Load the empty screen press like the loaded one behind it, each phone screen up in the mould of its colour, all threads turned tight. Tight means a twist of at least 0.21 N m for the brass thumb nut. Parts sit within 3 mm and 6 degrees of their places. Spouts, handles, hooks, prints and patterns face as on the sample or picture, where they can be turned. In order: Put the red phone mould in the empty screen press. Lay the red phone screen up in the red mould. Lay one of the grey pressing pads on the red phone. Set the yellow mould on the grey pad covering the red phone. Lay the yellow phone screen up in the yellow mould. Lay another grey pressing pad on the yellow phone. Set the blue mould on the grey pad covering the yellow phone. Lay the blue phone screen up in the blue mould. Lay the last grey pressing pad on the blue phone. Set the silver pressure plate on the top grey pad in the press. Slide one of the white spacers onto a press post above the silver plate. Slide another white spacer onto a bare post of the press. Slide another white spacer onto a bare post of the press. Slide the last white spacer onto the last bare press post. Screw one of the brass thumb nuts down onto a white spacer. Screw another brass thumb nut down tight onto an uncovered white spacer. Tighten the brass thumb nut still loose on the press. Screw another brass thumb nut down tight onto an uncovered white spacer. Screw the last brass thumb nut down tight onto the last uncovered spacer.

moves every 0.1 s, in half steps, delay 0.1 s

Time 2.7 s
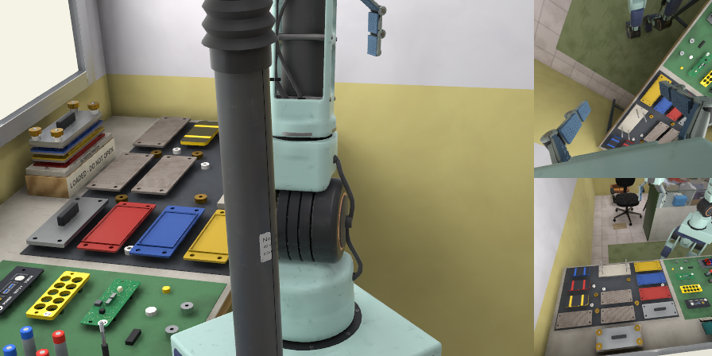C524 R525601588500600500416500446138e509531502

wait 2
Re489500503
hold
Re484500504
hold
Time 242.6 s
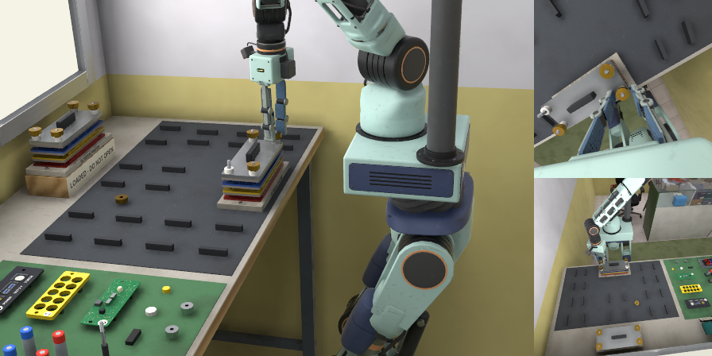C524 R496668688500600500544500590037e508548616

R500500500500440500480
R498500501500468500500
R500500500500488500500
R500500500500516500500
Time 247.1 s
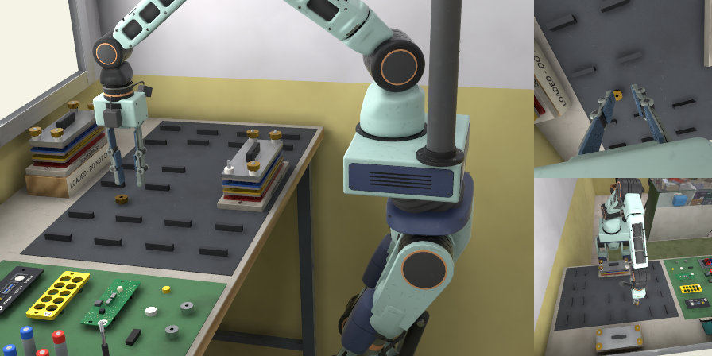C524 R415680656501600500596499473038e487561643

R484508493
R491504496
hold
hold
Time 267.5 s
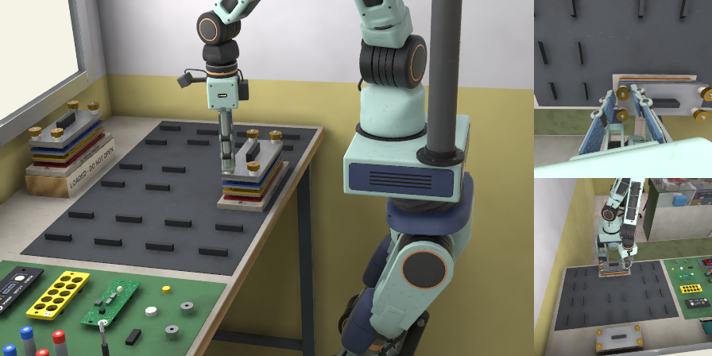C524 R471667647500600500494500600035e528538615

R500500500500398500500
R500500500500390500500
R500500500499392498500
R500500500499390498500
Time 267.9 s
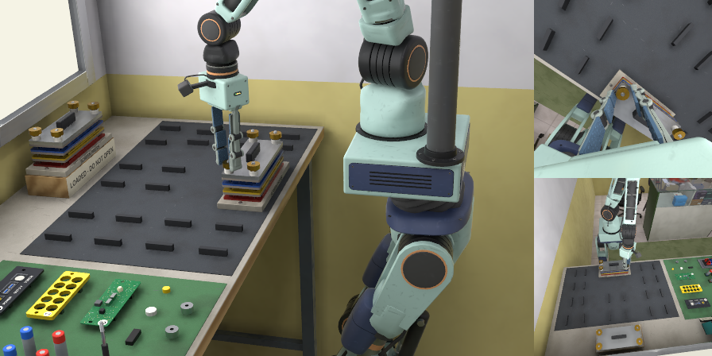C524 R471667648500600500430500571035e529535624

R500500500500390500500
R500500500500390500500
R500500500500392500500e502496518
R500500500500390500500
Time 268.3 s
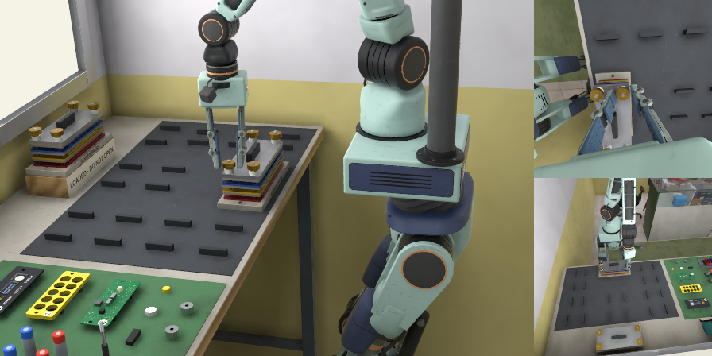C524 R471667648500600500400500496035e529533631

R502500499500392500500
R500500500500390500500
R498500501500392500500
R498500501500390500500
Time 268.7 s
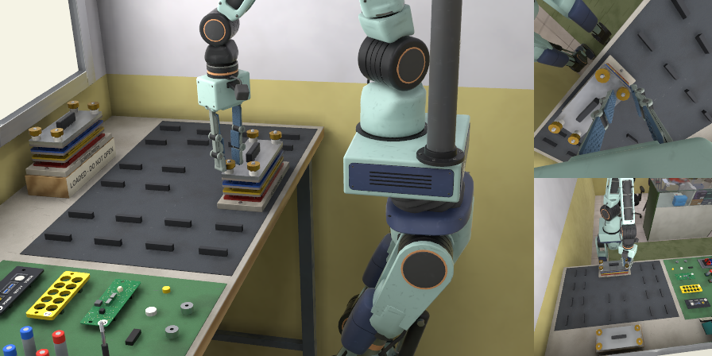C524 R471667648500600500436500423035e530533635

R500498500500390500500
R500500500502390499500
R500500500502388499500
R500500500499390498500
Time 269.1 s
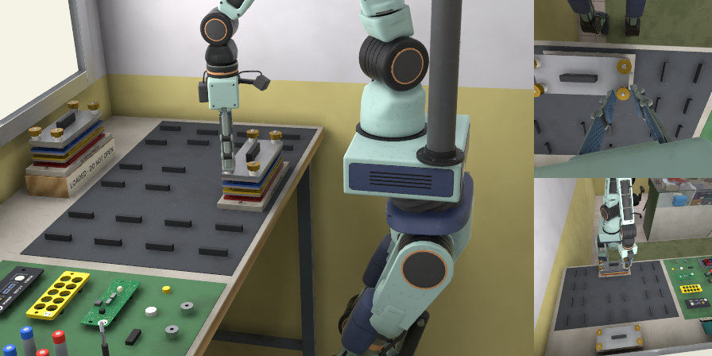C524 R471667648500600500515500401035e530532639

R500500500499390498500
R500500500500392500500
R500500500500394500500e502500503
R500500500500410500500
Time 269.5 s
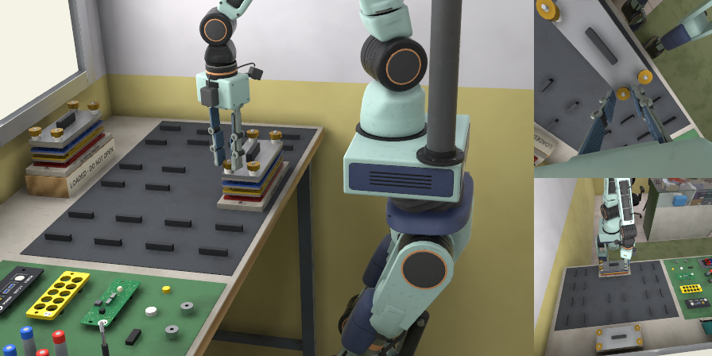C524 R471667648500600500583500445035e530532642

R499500498500428500482
R500500500500458500500
R500502500500488500500
R500502500500520500500
